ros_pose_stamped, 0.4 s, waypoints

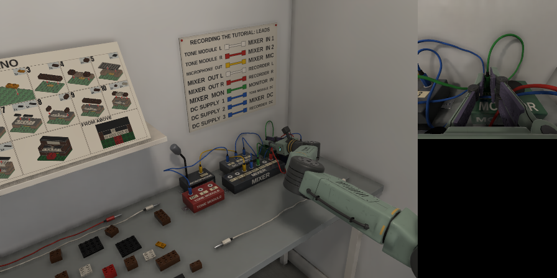R 958 -441 70, 95 -21 -21, -21 -98 2, 11. Base. Camera 226 595 706, 66 -61 -43, -70 -71 -8
pose: {position: {x: 0.9578, y: -0.4414, z: 0.0700}, orientation: {x: 0.775, y: -0.075, z: 0.623, w: 0.074}}
gripper: {position: 0.0112}
base: {forward: 0.0000, left: 0.0000, turn_left: 0.000}

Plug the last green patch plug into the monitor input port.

pose: {position: {x: 0.9586, y: -0.4415, z: 0.0698}, orientation: {x: 0.778, y: -0.078, z: 0.619, w: 0.072}}
gripper: {position: 0.0066}
base: {forward: 0.0001, left: 0.0002, turn_left: 0.000}
